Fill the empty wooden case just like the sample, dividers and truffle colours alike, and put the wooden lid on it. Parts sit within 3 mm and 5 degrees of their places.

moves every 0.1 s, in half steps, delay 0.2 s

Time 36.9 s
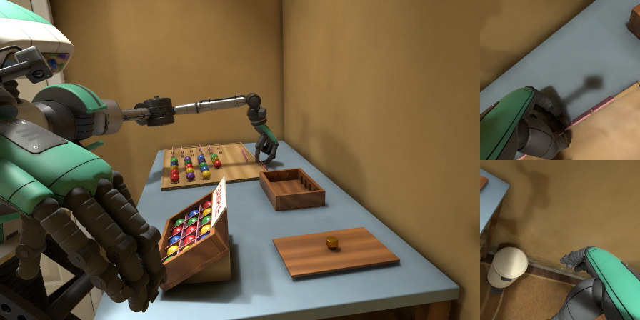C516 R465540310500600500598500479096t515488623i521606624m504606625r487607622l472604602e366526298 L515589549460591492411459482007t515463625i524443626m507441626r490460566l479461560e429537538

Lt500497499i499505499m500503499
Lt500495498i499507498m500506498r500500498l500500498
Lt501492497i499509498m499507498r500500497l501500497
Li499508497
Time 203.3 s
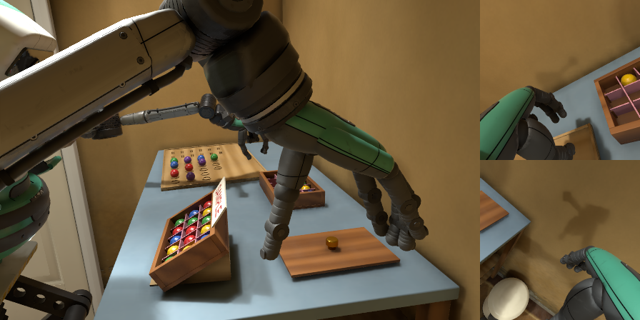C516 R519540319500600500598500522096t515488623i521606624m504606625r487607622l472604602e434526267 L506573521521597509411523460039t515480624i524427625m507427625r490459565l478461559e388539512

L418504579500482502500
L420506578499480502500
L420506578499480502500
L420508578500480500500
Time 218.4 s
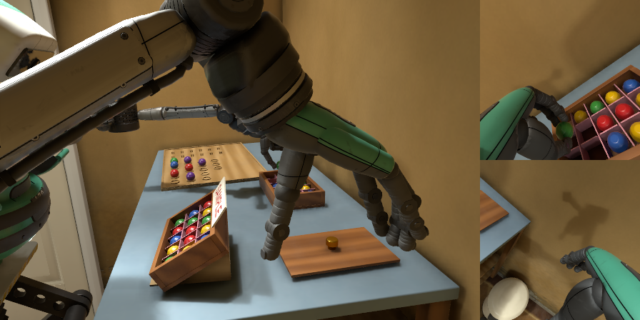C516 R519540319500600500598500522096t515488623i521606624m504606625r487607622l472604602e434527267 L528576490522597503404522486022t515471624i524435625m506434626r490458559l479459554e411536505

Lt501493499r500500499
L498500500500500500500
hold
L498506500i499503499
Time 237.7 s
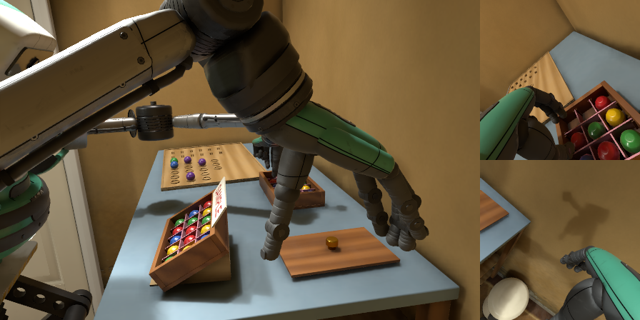C516 R519541319500600500598500522096t515488623i521606624m504606625r487607622l472604602e434526267 L517576489498597522509522403038t515480625i524427625m506427625r490460563l479460556e437536482

L400490573500528500500e380494610
L402490570500528500500r500500502l500501501e374494593
L402494572500528500500e366494579
L404494572500528502500
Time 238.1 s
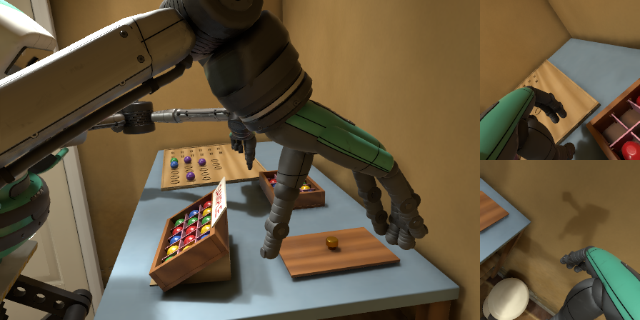C516 R519540319500600500598500522096t515488623i521606624m504606625r487607622l472604602e434527267 L499574503503597523491523403038t515480625i524427625m506427625r491460565l478460558e413535503

L402498572500528502500l501500501
L402500572500528500500
L402502572500528500500
L402504572498528500500
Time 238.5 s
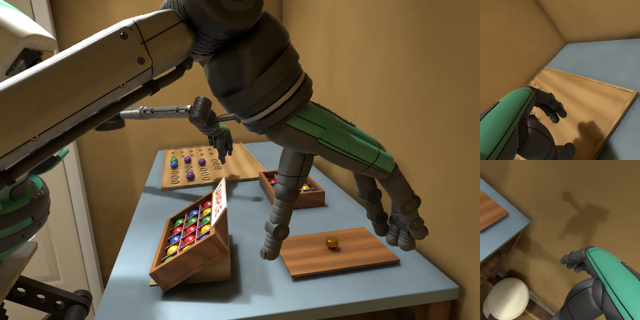C516 R519540319500600500598500522096t515488623i521606624m504606625r487607622l472604602e434527267 L477573519508597522470523408038t515480625i524427625m506427625r491460566l479461559e384533513

L404508572498528500500
L404510572500528500500
L404514572502528500500
L404516572500528500500e379488448
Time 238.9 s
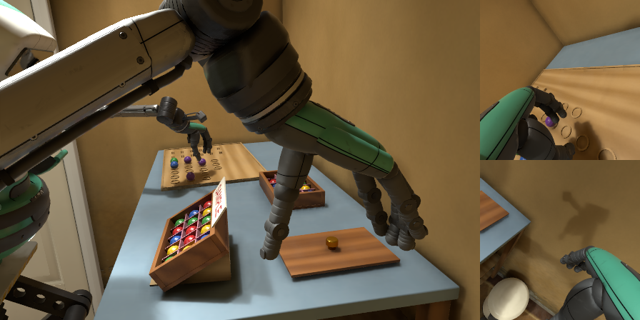C516 R519540319500600500598500522096t515488623i521606624m504606625r487607622l472604602e434527267 L460574531511597519454522414038t515480625i524427625m506427625r491460566l479460559e354530510

L411520566500528500500
L422522560500524498500
L439522545500518500500
L458516532500510500500
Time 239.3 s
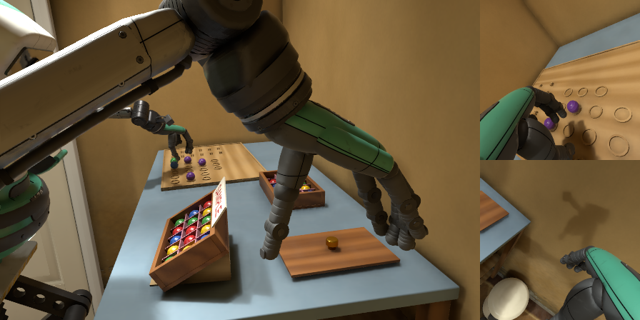C516 R519540319500600500598500522096t515488623i521606624m504606625r487607622l472604602e434526267 L441578545514597517438523425038t515480625i524427625m506427625r491460566l479460559e333527500

L479510517
hold
hold
hold
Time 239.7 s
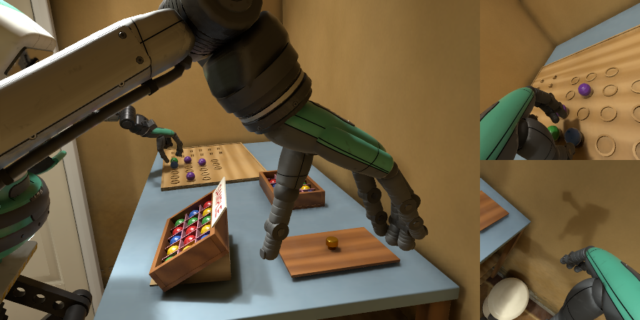C516 R519540319500600500598500522096t515488623i521606624m504606625r487607622l472604602e434526267 L434581550516597516433522429038t515480625i524427625m506427625r491460566l479460559e330526497

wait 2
L501500498
hold
L501500498
hold
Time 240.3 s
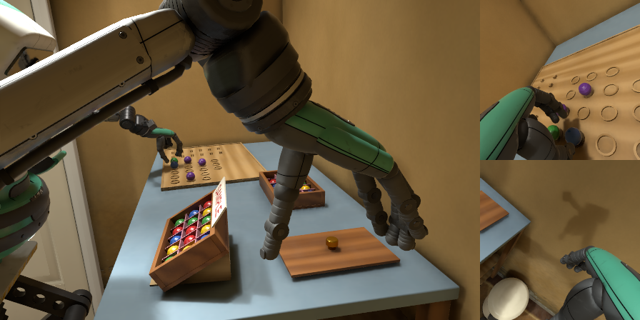C516 R519540319500600500598500522096t515488623i521606624m504606625r487607622l472604602e434526267 L434581550516597516433522429038t515480625i524427625m506427625r491460566l479460559e330526497

hold
L500512500
L498524500
L498530500
L498528500
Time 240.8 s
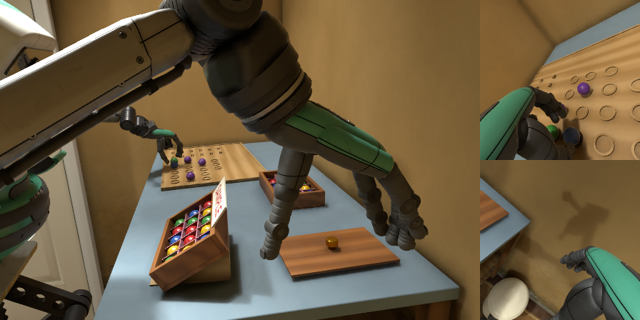C516 R519540319500600500598500522096t515488623i521606624m504606625r487607622l472604602e434526267 L434583550516597516433522429038t515480625i524427625m506427625r491460566l479460559e330526498

L500516500
L500506500
hold
hold
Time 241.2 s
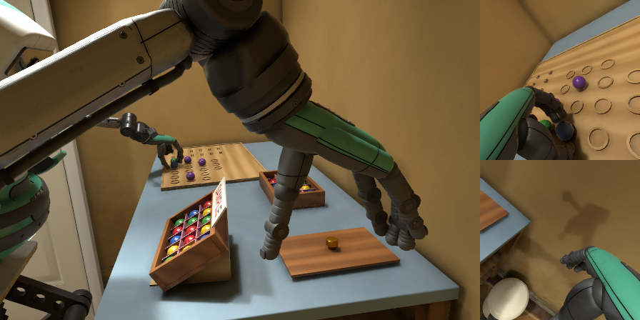C516 R519540319500600500598500522096t515488623i521606624m504606625r487607622l472604602e434526267 L434587550516597516433522429038t515480625i524427625m506427625r491460566l479460559e331527498

Lt500494500i500505500m500505500
hold
Lt500494500i500505500m500505500
Lt500495500i500506500m500505500
Lt500495500i500505500m500505500
Lt500496499i500502499m500502499
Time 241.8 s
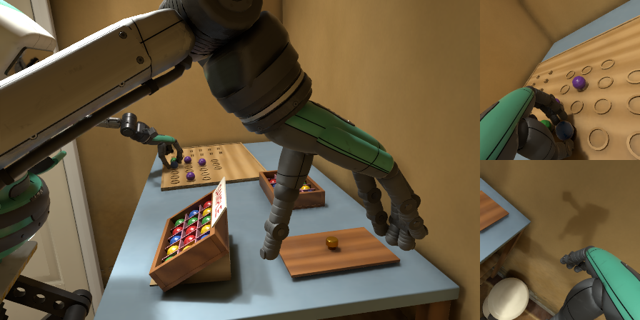C516 R519540319500600500598500522096t515488623i521606624m504606625r487607622l472604602e434526267 L434587550516597516433522429027t515474625i524432626m506432625r491460566l479460559e331527498

Lt500494498i499502499m500503498r500500498l500500498
Lr500500497
L500492500t500493498i499503499m500504499l500500497
L500476500r500500497e495502497
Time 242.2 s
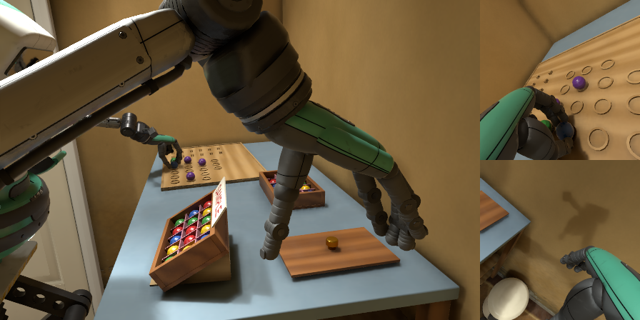C516 R519540319500600500598500522096t515488623i521606624m504606625r487607622l472604602e434526267 L434587550516597516433522429022t515472624i524435625m506434625r491460565l479460559e331527498

L502458500500502500500r500500497l500500498e493500496
L505444497500504500500i500503500l500500498e497496497
L523444484500508500500r499499497l500500498e507496504
L556456466500514500500e527502520
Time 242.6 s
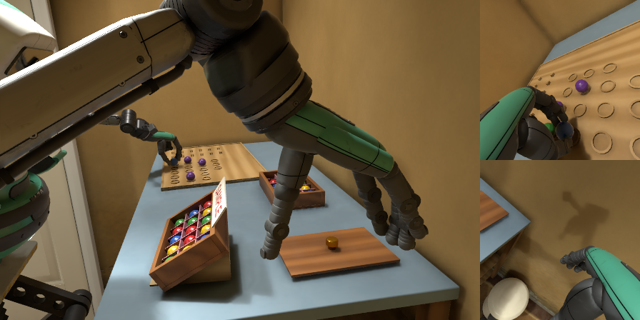C516 R519540319500600500598500522096t515488623i521606624m504606625r487607622l472604602e434526267 L434581550516597516433523430022t515471624i523435625m506434625r491460561l479460556e330526497

L585468451500520500500m500504499l500499498e547506534
L598482444500520500500e563508541
L600488444500520500500r500499499e569510539
L601490441500520498500
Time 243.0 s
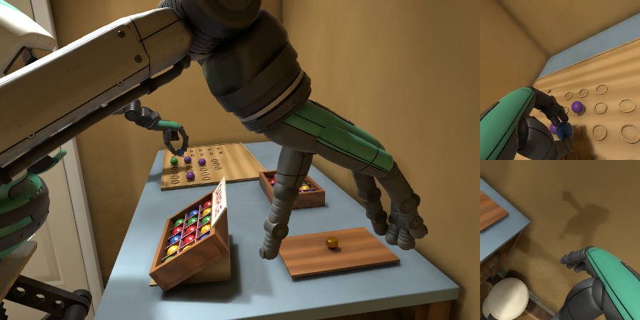C516 R519540319500600500598500522096t515488623i521606624m504606625r487607622l472604602e434526267 L447573543517597514426522437022t515471624i524435625m507434625r490460559l478460554e338527503

L599492442500520498500
L599492442500522500500
L600494444502522500500
L602496443502520500500
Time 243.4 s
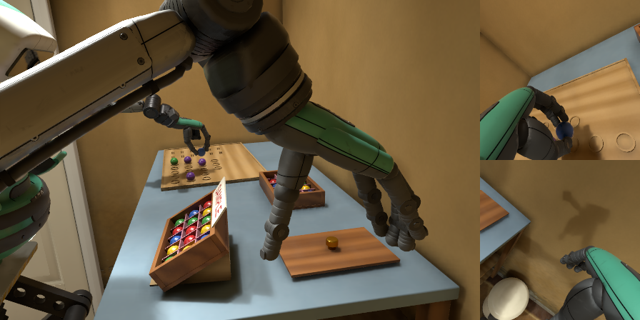C516 R519540319500600500598500522096t515488623i521606624m504606625r487607622l472604602e434527267 L467572531519597511418522448022t515471624i524435625m507434626r490459558l478459553e354530510

L602498443500520498500t501493499m499505498r500499499
L599502442500520498500
L597504442500520498500e593510501
L599506442501520498500m500504499e595508494
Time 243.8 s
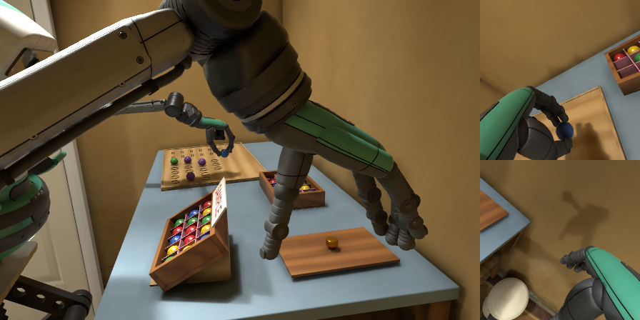C516 R519540319500600500598500522096t515488623i521606624m504606625r487607622l472604602e434527267 L488571520520598508411522461021t515471624i524436625m506434625r490458558l478459553e373533514

L600506444501520498500e596508488
L600512444502520500500e598510481
L596510447500520500500
L589510450500518498500
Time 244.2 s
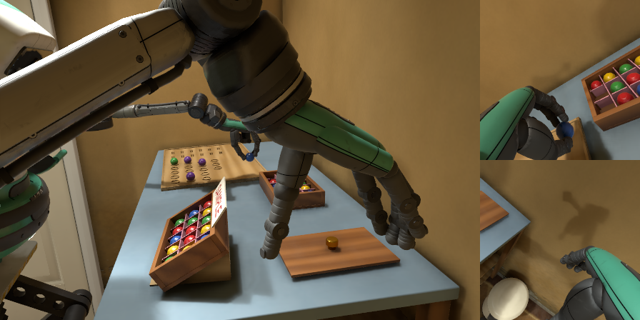C516 R519540319500600500598500522096t515488623i521606624m504606625r487607622l472604602e434527267 L509573508522597506406522474021t515471624i524435625m506435625r490458558l478459553e393535512

L572512458500514498500
L553514471501510498500
L531510484
L513504495
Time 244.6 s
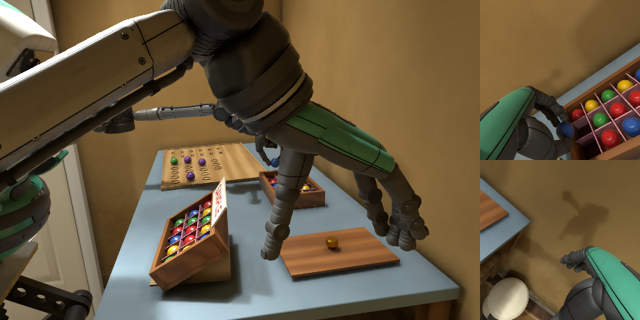C516 R519540319500600500598500522096t515488623i521606624m504606625r487607622l472604602e434527267 L526576498522598503404522485021t515471624i524435625m506435625r490458558l478459553e408537506

hold
hold
hold
hold
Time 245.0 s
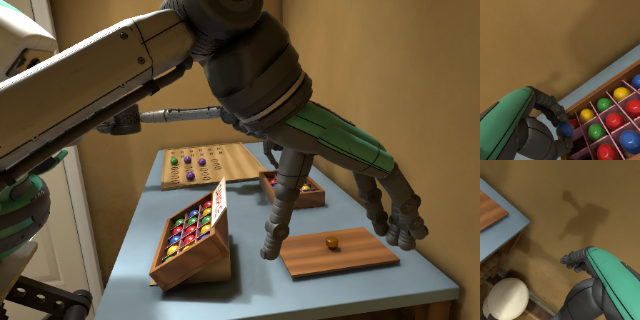C516 R519540319500600500598500522096t515488623i521606624m504606625r487607622l472604602e434527267 L528577497523597503404523486021t515471624i524435625m506435625r490458558l478459553e410537505

hold
L498500500
Lt499493498l500499499
L498498500
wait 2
L498510500
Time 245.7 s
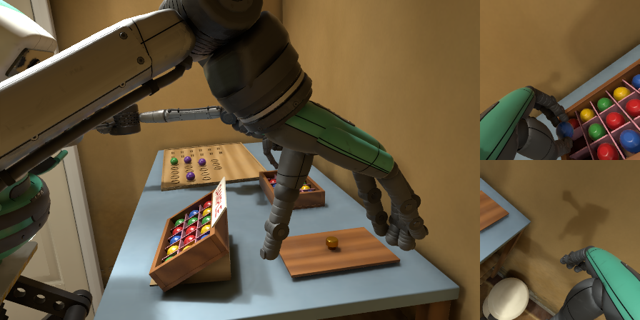C516 R519540319500600500598500522096t515488623i521606624m504606625r487607622l472604602e434527267 L528577497523597503404523486021t514471624i524435625m506435626r490458557l478458552e409537506

L496522501
L496528501
L498524500
hold
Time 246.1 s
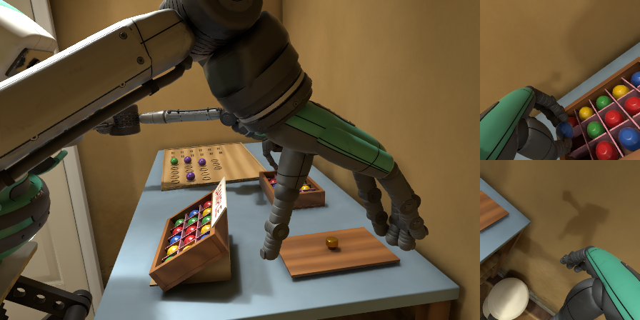C516 R519540319500600500598500522096t515488623i521606624m504606625r487607622l472604602e434527267 L528579497523597503404523486021t514471624i524435625m506435626r490458557l478458552e409538506

L500504500500502500500
hold
hold
Lt501495499m500503499
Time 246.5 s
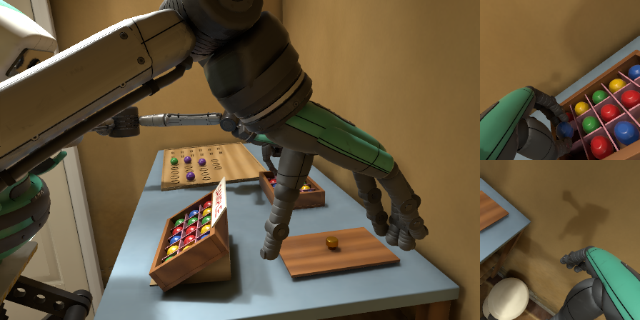C516 R519540319500600500598500522096t515488623i521606624m504606625r487607622l472604602e434527267 L528582497523597503404523487021t514471624i524435625m506435626r490458557l478458552e409539506

L500498500t500498500i500501500m500501500
Lt500501500i500499500m500499500
Lt500501500i500498500m500498500
Lt500502500i500498500m500498500
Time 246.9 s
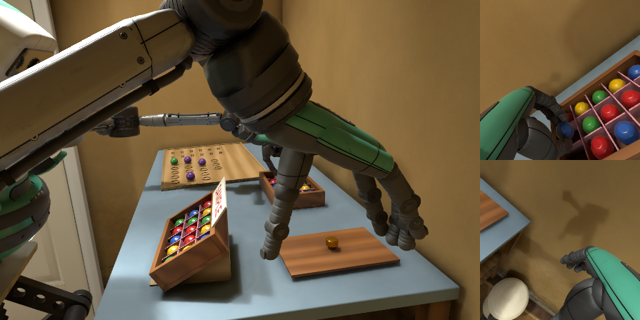C516 R519540319500600500598500522096t515488623i521606624m504606625r487607622l472604602e434527267 L528582497523597503403523487022t515472625i524435626m506434626r490458557l478458552e409539506

L500494498t500502500i500497500m500497500
L498480499t500505500i500494500m500495500r500500502l500500501
L495466503500498500500t500506500i500494500m500495500l500502504
L472468521500494500500r500502506l500501503
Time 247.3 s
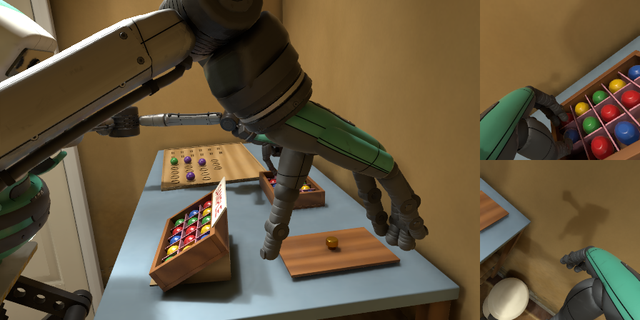C516 R519540319500600500598500522096t515488623i521606624m504606625r487607622l472604602e434527267 L528580497523597503404523487029t514475625i524431626m506430626r490458558l478458552e409538506

L445478538500488500500l501502505
L420486554500484500500t501501500r500500503l501501504
L408488563500482500500r500500502
L403490566498482500500r500500502e405484524
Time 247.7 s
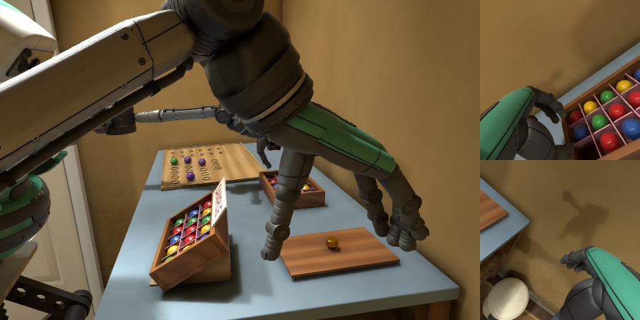C516 R519541319500600500598500522096t515488623i521606624m504606625r487607622l472604602e434527267 L521576502523597504404523482037t514479624i524427626m506427626r490460563l478460557e400537510

L404492566499480502500l500500501e406482518
L404492566499480502500r500500502
L403498566500480502500r500500501
L405496568500482500500
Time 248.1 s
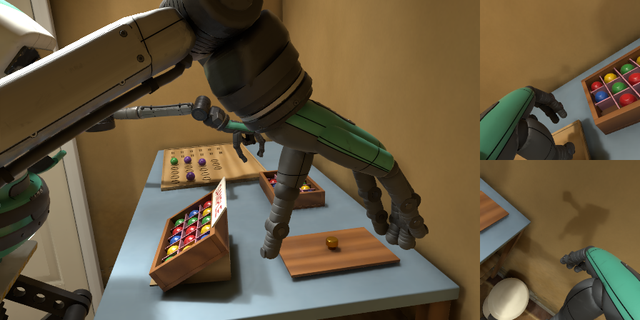C516 R519540319500600500598500522096t515488623i521606624m504606625r487607622l472604602e434526267 L501573515522597507408523469037t515479624i524427626m506427626r490460565l478461559e381534514

L405498568500482500500
L404500566499480502500
L404500566499480502500
L404504566500480502500
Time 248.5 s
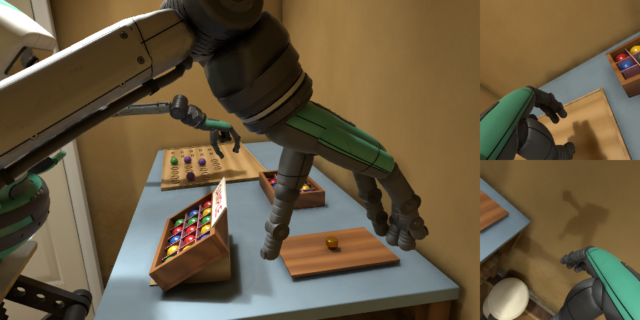C516 R519540319500600500598500522096t515488623i521606624m504606625r487607622l472604602e434526267 L479573530521597510414523455037t515479625i524427626m506427626r490460566l478461559e362531513

L404506566500480500500e425492477
L404510566500480500500
L407510567498482500500
L404514566499482502500
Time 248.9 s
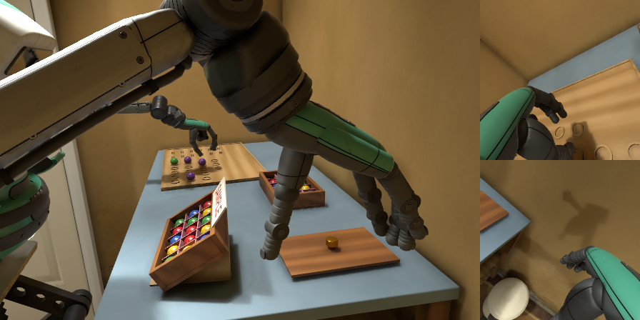C516 R519541319500600500598500522096t515488623i521606624m504606625r487607622l472604602e434526267 L460574544519597513421523443037t515479625i524427626m506427626r490460566l478461559e347528508

L406516565500480502500
L412518562500480500500
L423518555500484500500e464498478
L442516540500488500500
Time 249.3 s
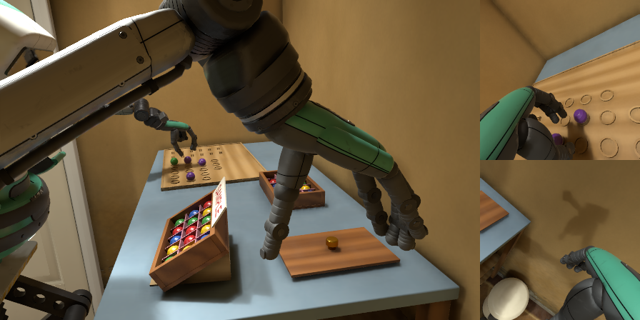C516 R519540319500600500598500522096t515488623i521606624m504606625r487607622l472604602e434526267 L443577555517597515428523434037t515479624i524427626m506427626r490460566l478461559e336526502

L461514528
L478510513
hold
L500498500
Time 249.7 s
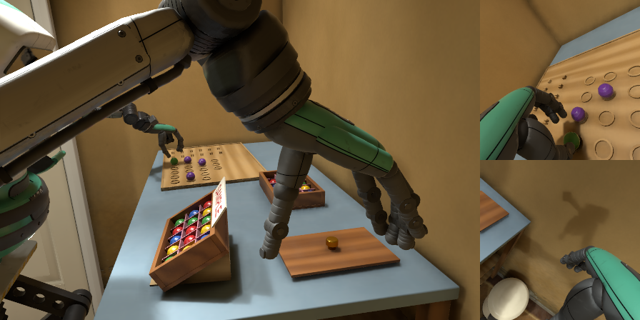C516 R519540319500600500598500522096t515488623i521606624m504606625r487607622l472604602e434526267 L432580563516597516433523429037t515479625i524427626m506427626r490460566l478461559e332526499

hold
L500502500500498500500
L500514500
L502528500
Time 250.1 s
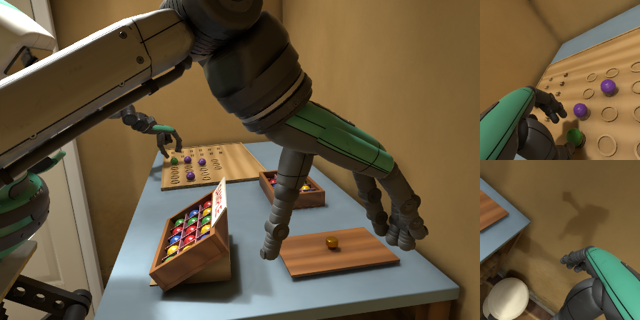C516 R519540319500600500598500522096t515488623i521606624m504606625r487607622l472604602e434526267 L431580563516597516433523430037t515479625i524427626m506427626r490460566l478461559e332526499

L500534500
L500530500
L500518500
hold
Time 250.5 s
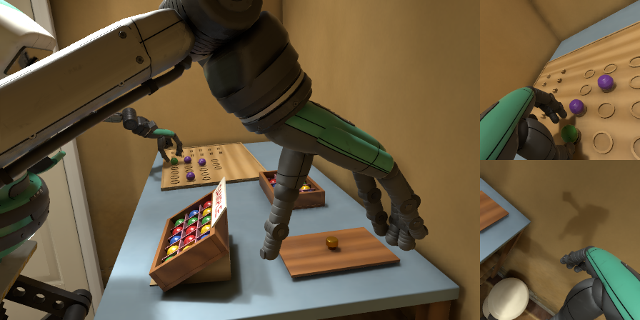C516 R519540319500600500598500522096t515488623i521606624m504606625r487607622l472604602e434526267 L431586563516597516433523429037t515479624i524427626m506427626r490460566l478461559e333526500

hold
hold
Lt500495500i500506500m500506500
hold
Lt500495500i500506500m500506500
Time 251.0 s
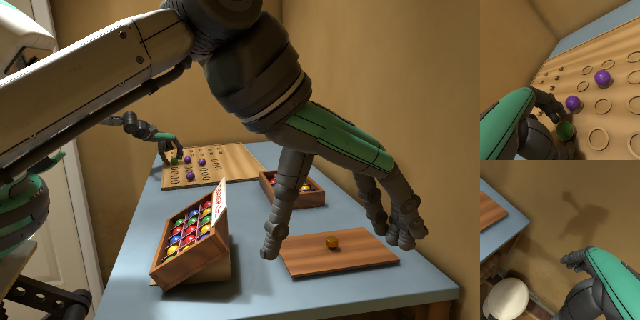C516 R519540319500600500598500522096t515488623i521606624m504606625r487607622l472604602e434526267 L431587563516597516433523429036t515479625i524428626m506428626r490460566l478461559e333526500

Lt500495500i500506500m500506500
Lt500496500
Lt500498500i500502500m500502500
Lt500496499i499502499m500502498r500500499
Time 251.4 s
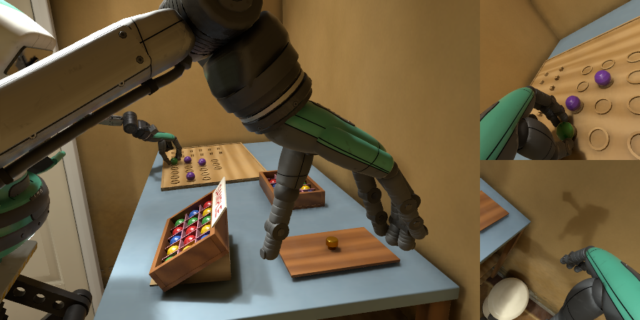C516 R519540319500600500598500522096t515488623i521606624m504606625r487607622l472604602e434526267 L431587563516597516433523429023t515473625i524436626m506435626r490460566l478461559e333526500

Lt500493498i499503499m500503498r500500497l501500497
L500492500
L500476500t500492498i500505499m500505499r500500497
L501458498r500500497l501500498
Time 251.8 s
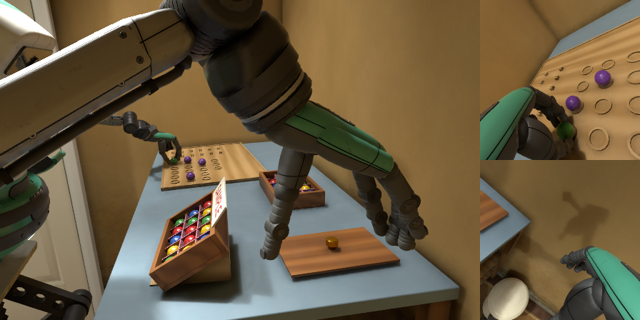C516 R519540319500600500598500522096t515488623i521606624m504606625r487607622l472604602e434526267 L431587563516597516433523429022t515472624i524436626m506435625r490460563l479461557e333526500

L504444493500496500500l500500498
L526446478500490500500i499504499r500500497l500500498
L555458456498482500500e532512521
L581474436498476500500r500499498l500499498e553518535
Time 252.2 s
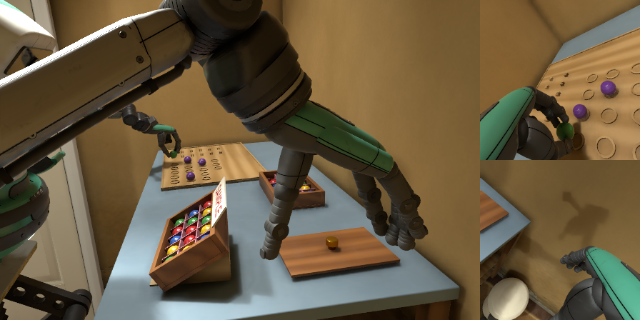C516 R519540319500600500598500522096t515488623i521606624m504606625r487607622l472604602e434526267 L433577561516597517436523427021t515472624i524437626m506436626r490460561l479461555e333525500

L592482429500472502500e572520543
L594488427500472502500
L594490427500472500500t501492498r499499499l500499499
L593494425500474500500
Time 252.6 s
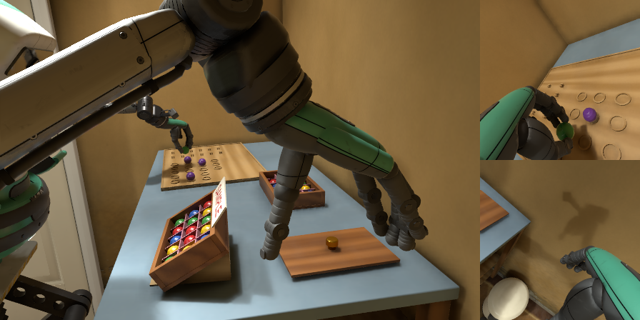C516 R519540319500600500598500522096t515488623i521606624m504606625r487607622l472604602e434526267 L451573548512597519450522416021t515472624i524437626m506436626r490459559l479460553e347528508

L593494425500474500500
L594496427500472502500
L594498427500472502500
L594500427500474500500
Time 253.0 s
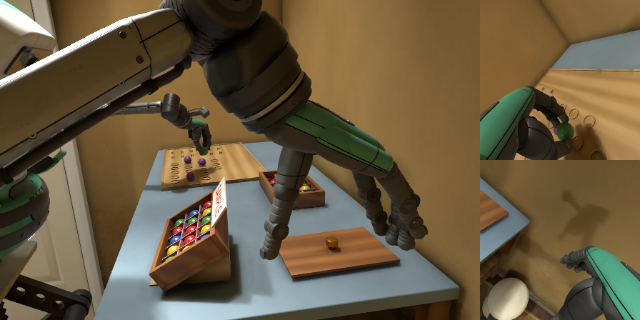C516 R519540319500600500598500522096t515488623i521606624m504606625r487607622l472604602e434526267 L469572534508597521467522408021t515472624i524437626m506436626r490458558l478459552e372532514

L591502425500474500500
L591504425500474500500e637510462
L593506425500474500500e639508445
L594506427500474500500e632506432
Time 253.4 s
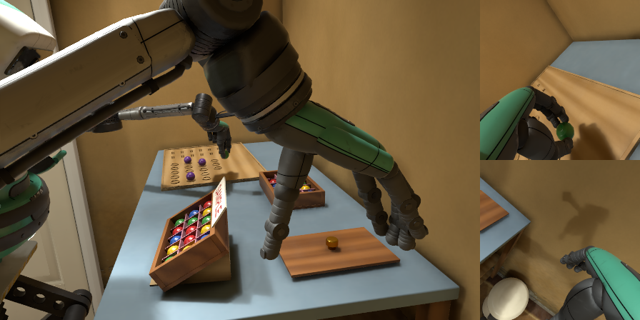C516 R519540319500600500598500522096t515488623i521606624m504606625r487607622l472604602e434526267 L488572519504598522485522404021t515472624i524437626m506436626r490458558l478459552e400536510

L594510427500472500500e624504417
L588512430500474500500
L583514433500476500500
L567514445500482500500
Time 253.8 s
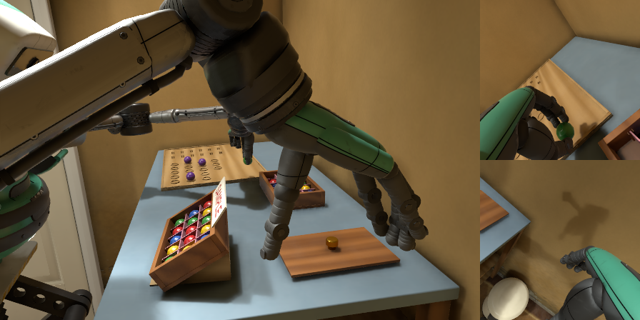C516 R519540319500600500598500522096t515488623i521606624m504606625r487607622l472604602e434526267 L507574504499598522503522403021t515472624i524437626m506436626r490458558l478459552e426537494

L550514459500488500500
L529508477
L512504491501498498500
hold
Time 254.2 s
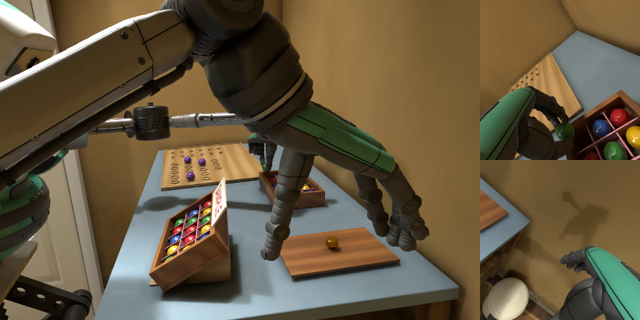C516 R519540319500600500598500522096t515488623i521606624m504606625r487607622l472604602e434526267 L518577495497598522513522403021t515472624i524437626m506436626r490458558l478459552e439537478

hold
hold
L502508501
L505516503
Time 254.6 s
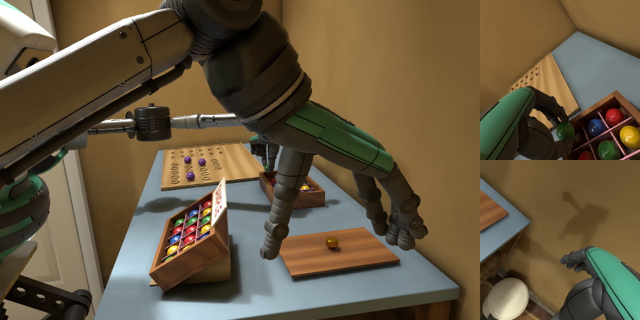C516 R519540319500600500598500522096t515488623i521606624m504606625r487607622l472604602e434526267 L518577496497597522513523403021t515472624i524437626m506436626r490458558l478459552e439537478

L503520503
L500516502
L500510500
hold
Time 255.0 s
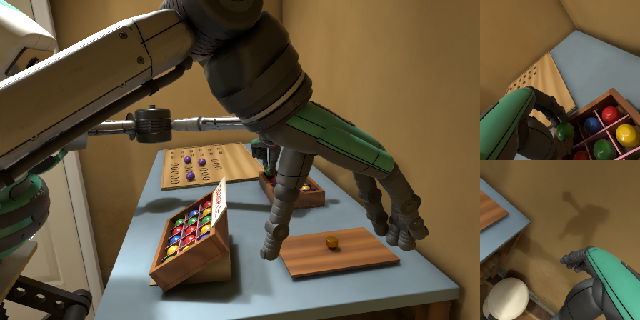C516 R519540319500600500598500522096t515488623i521606624m504606625r487607622l472604602e434526267 L519581496497597522513522403021t515472624i524437626m506436626r490458558l478459552e439539477

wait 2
L500498500t500496499i500502499m500502499
Lt500499500i500501500m500501500
L500496500t500501500i500499500m500499500
Lt500502500i500498500m500498500
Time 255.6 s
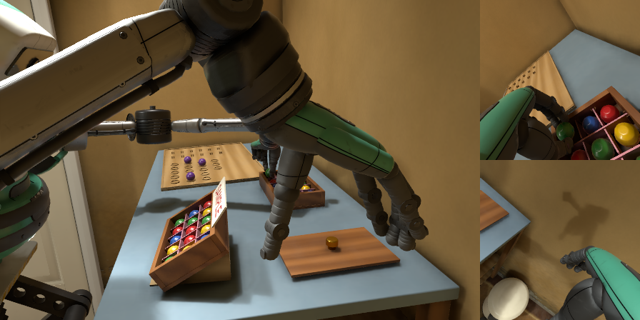C516 R519540319500600500598500522096t515488623i521606624m504606625r487607622l472604602e434526267 L519581496497597522513522403022t515473624i524437625m506436626r490458558l478459552e439539477

Lt500502500i500497500m500497500
L498496500t500503500i500497500m500497500
L498482500t500506500i500492500m500492500r500500502l500501502
L498466500498500500500t500504500l501502503
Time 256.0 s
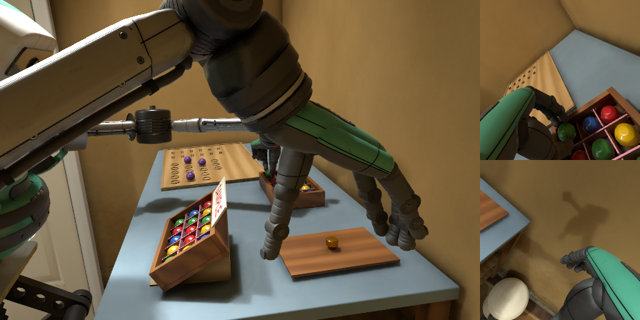C516 R519540319500600500598500522096t515488623i521606624m504606625r487607622l472604602e434526267 L519581496497597522513522403027t515475624i524434626m506433626r490458558l478459552e439539477

L500444500494504499500r500501506l501502503
L500428500487510499500l501502503
L499410494481514498500r500501505e489452521
L500402484479516499500r500500502l500500502
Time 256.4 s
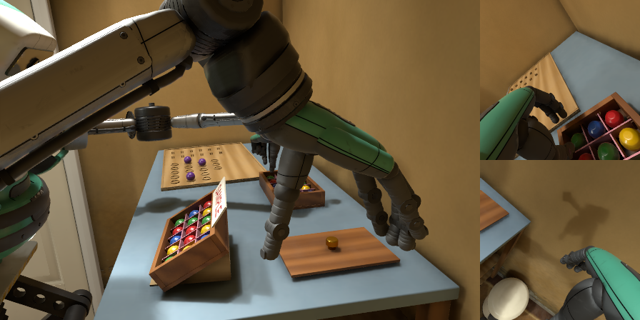C516 R519540319500600500598500522096t515488623i521606624m504606625r487607622l472604602e434526267 L519573496498598520512520403038t515479624i524427626m506426626r490459562l479461555e439535479

L506420466479516499500r500500502
L512452446480516501500l500500501
L512484448486512501500l500500501
L508502463492506500500
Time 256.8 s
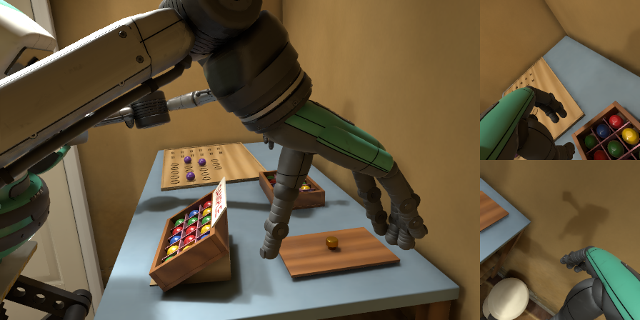C516 R519540319500600500598500522096t515488623i521606624m504606625r487607622l472604602e434526267 L520555489500600504500504400038t515480624i524427626m506426626r490460566l478462558e438527479

L504508481496502499500l501499501
hold
hold
hold
